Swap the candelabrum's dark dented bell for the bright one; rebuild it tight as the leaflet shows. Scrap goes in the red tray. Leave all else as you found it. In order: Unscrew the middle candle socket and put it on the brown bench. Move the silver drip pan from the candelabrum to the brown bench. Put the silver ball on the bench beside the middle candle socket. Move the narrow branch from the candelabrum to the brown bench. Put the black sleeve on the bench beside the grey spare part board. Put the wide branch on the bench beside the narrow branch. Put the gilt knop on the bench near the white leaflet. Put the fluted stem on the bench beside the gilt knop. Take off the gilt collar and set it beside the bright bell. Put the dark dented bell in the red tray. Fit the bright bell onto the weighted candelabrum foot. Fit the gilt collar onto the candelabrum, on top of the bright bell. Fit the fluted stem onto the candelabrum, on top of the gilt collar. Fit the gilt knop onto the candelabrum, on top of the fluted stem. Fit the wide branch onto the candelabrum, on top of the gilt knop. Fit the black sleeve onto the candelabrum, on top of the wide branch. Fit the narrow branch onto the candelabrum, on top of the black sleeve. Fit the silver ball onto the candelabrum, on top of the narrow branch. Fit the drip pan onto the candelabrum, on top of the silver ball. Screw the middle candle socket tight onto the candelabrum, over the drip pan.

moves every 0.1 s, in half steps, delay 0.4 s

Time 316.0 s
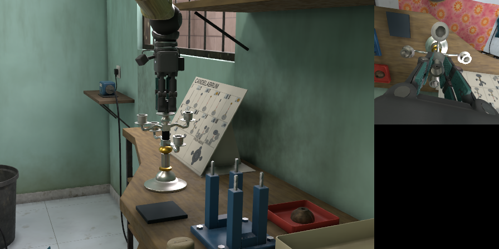C511 R485547568500600501490499599025e446443464

R499500496499614498500e434476557
R499500496499614498500
R499500496499612498500
R499500498499596498500e441492554
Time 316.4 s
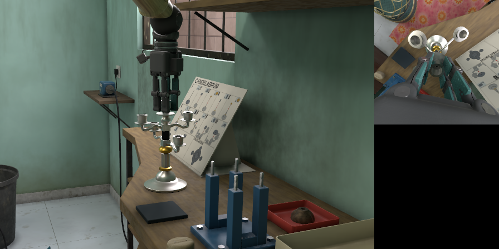C511 R485548568499600500574500567025e430434477

R499500496499554498500
hold
hold
R500500500500500500500
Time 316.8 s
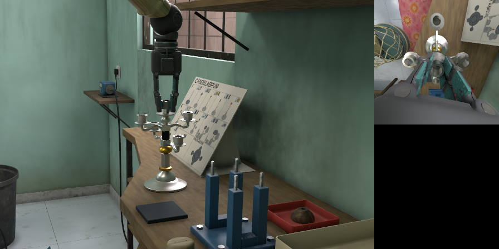C511 R485548568500600500600500495025e416432488

hold
hold
hold
R499498498500492500513
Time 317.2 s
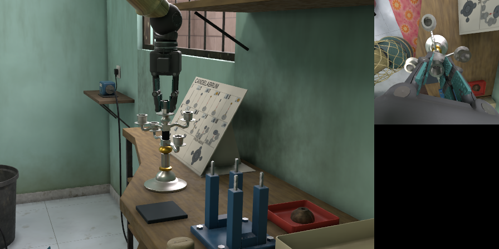C511 R485548568500600500599500488025e415431489

R499500498500454500500
R499500498500414500500e548504452
R501500497500394500500
R501500497500388500500e567516439
R498500501500388500500
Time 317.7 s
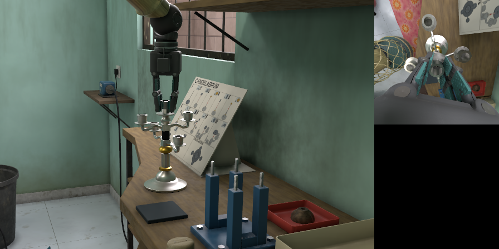C511 R485547568500600500600500494038e417432488

R499500503500390500500e566528443
R500500500500388500500
R500500500499388503500
R500500500499388503500e562538455
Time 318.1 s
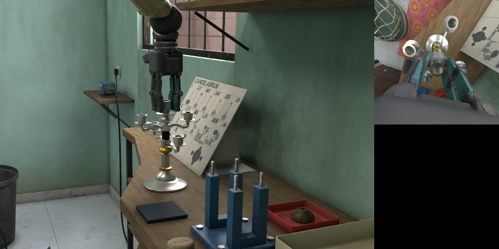C511 R485548568500600500581500559039e428433478

R499502503500388500500
R500500500500388500500e555544460
R498500501500388500500
R500500500500390500500e551548466
